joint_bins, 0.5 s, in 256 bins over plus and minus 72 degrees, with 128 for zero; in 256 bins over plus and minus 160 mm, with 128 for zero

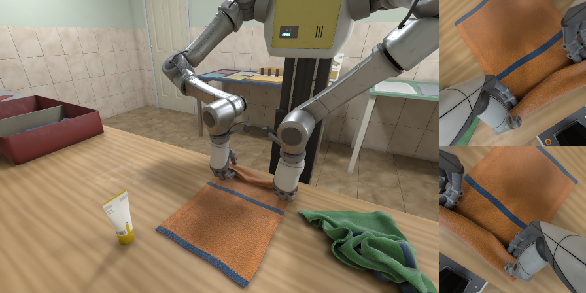R joints 39 36 -72 103 57 -84 73, 438 -111 41, -72 1 -69, 69 -1 -72, 22, tips 15 31 134, 24 69 136, 6 70 135, -12 70 131. L joints 77 30 -121 102 77 -43 91, 440 84 41, -72 1 -69, -69 1 72, 22, tips 15 -32 134, 24 -70 135, 7 -70 135, -11 -70 131. Torso joints 873. Base. Camera 1045 192 473, -77 -45 -45, -50 86 -1

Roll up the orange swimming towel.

128 132 127 130 129 130 127 54 128 128 128 128 128 128 128 128 128 128 128 128 128 130 127 129 127 129 127 54 128 128 128 128 128 128 128 128 128 128 128 128 128 128 128 128
